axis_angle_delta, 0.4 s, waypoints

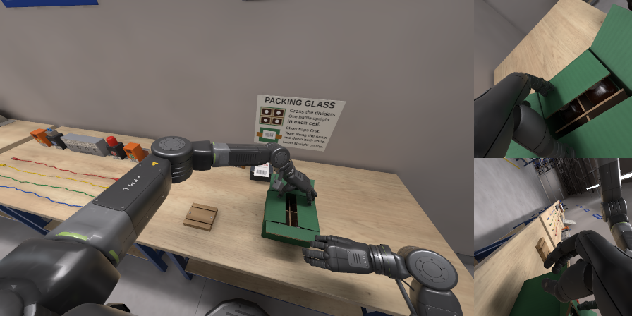R 288 -152 149, 33 49 -81, -31 86 40, 13, tips 15 33 125, 24 61 126, 6 61 126, -10 40 66, -22 39 60. L 483 -112 143, 6 1 -100, 1 100 1, 96, tips 16 7 124, 24 -104 125, 6 -103 126, -10 -40 67, -21 -39 60. Base. Head 13 40. Camera 74 18 657, 74 18 -64, 23 -97 0

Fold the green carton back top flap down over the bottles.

right position: 1.7 0.1 -0.4; rotation: -0.05 0.44 -0.90 1.1; gripper: 1.3; thumb: 0.0 0.0 -0.1; index: 0.0 0.0 0.0; middle: 0.0 0.0 0.0; ring: 0.0 0.0 0.0; little: 0.0 0.0 0.0
left position: 0.0 0.1 -0.2; rotation: 0.00 0.51 0.86 0.2; gripper: 9.6; thumb: 0.1 0.0 -0.1; index: 0.0 -0.2 -0.1; middle: -0.1 -0.2 0.0; ring: 0.0 0.0 0.0; little: 0.0 0.0 0.0
head: -0.1 0.0
